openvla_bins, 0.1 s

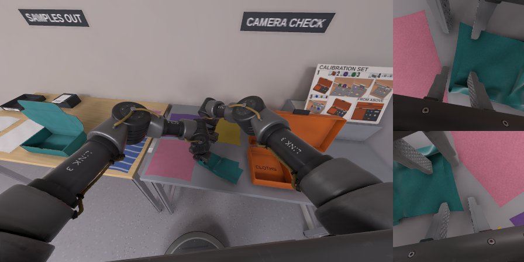R 54 102 794, -11 84 53, -83 -37 41, 32. L 24 152 746, 5 46 88, 83 47 -29, 33. Base. Head -5 46. Camera 661, 0 -69 -72

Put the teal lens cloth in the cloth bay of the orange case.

128 128 128 128 128 128 75 129 128 128 128 128 128 77 128 128 128 128 128
